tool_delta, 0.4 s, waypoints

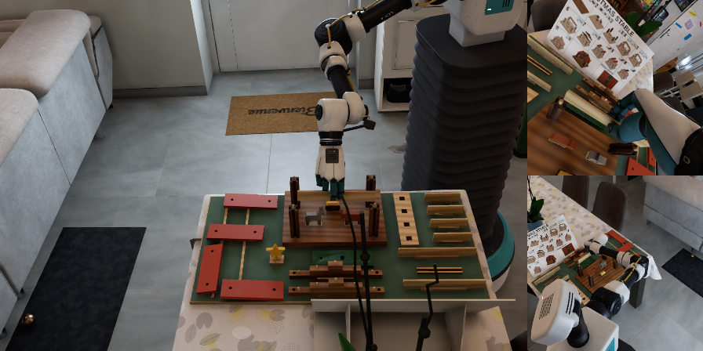R 104 1049 1097, -4 100 -2, -6 -2 -100, 2, tips 15 38 124, 24 54 125, 6 54 125, -10 42 56, -22 41 51. Base. Camera 1254, -6 66 75, 100 9 0

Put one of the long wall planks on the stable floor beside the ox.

R492497516500500500498t501511496i498494497m500493497r499500501l500500500 B500500500
